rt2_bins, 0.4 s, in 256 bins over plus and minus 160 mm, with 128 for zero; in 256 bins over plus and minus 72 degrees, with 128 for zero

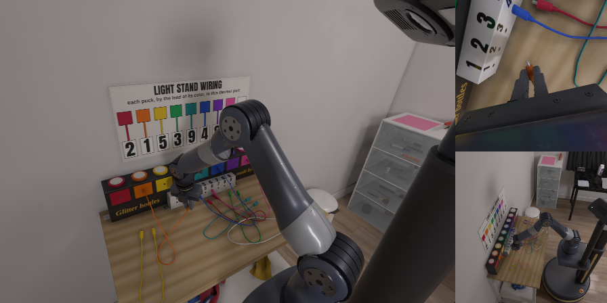R 583 111 56, 14 -15 -98, -72 -69 0, 12. Base. Camera -84 386 712, 73 -49 -49, -53 -85 5

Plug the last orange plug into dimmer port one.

0 139 142 136 128 127 190 255 128 128 128
